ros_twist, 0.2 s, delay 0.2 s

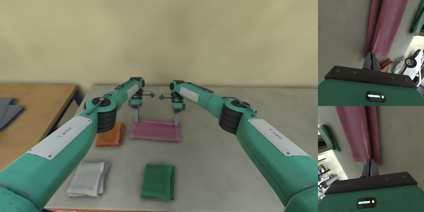R 635 -100 826, -61 3 -79, 79 -4 -61, 4. L 663 130 826, -62 2 -79, -79 5 62, 4. Base. Head 0 46. Camera 138 -1 1482, 69 0 -72, 0 -100 0

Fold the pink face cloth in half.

right_twist: {linear: {x: 0.004, y: 0.003, z: 0.008}, angular: {x: 0.00, y: -0.02, z: 0.00}}
right_gripper: {position: 0.018}
left_twist: {linear: {x: -0.004, y: 0.005, z: 0.009}, angular: {x: -0.04, y: -0.06, z: 0.02}}
left_gripper: {position: 0.018}
cmd_vel: {linear: {x: 0.000, y: 0.000}, angular: {z: 0.00}}
head: {pan: 0.00, tilt: 0.00}
